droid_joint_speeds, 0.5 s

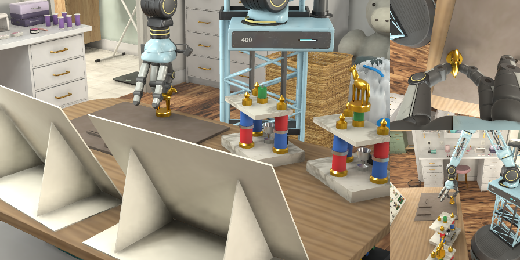R joints 45 27 6 130 -6 23 -17, 429 -311 84, 0 0 -100, 96 -30 0, 13, tips 0 -19 175, 30 108 171, 0 17 178, -30 112 167. Torso joints 505. Camera 2351 1 659, -94 -10 -34, -10 99 -2

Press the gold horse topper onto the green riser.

[0.01, -0.08, 0.02, -0.01, 0.02, 0.09, -0.01, 1.00, 0.000, 0.000, 0.000, 0.000, -0.002, 0.003, 0.000, 0.000, 0.000, 0.000, -0.023, 0.012, 0.000]
